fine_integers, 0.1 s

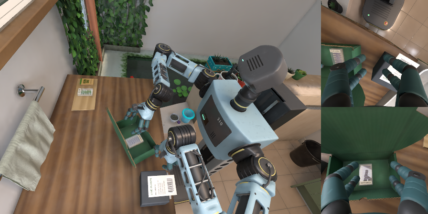R 463 -80 115, 56 17 -81, 31 -95 2, 69, tips 18 -43 131, 19 42 131, -19 43 131, -19 -43 131. L 349 103 126, 3 -6 -100, -39 92 -7, 37, tips 19 27 131, 19 -27 131, -19 -27 131, -19 26 131. Base. Camera 523 307 743, -27 -59 -76, -96 20 18
46303,-8042,11531,-28783,-4613,-9322,6858,1844,-4253,13122,1857,4225,13110,-1857,4300,13132,-1857,-4316,13119,34882,10296,12632,-6165,30638,-1061,3712,1891,2663,13084,1857,-2669,13086,-1857,-2656,13070,-1857,2646,13052,0,0,0

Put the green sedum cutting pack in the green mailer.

49669,-15022,11654,-29446,-3537,-9508,6823,1845,-4163,13121,1857,4044,13110,-1857,4131,13133,-1857,-4083,13120,34887,10251,12629,-6163,30627,-1031,3734,1886,2658,13087,1857,-2641,13094,-1857,-2633,13046,-1857,2650,13124,-5,6,1
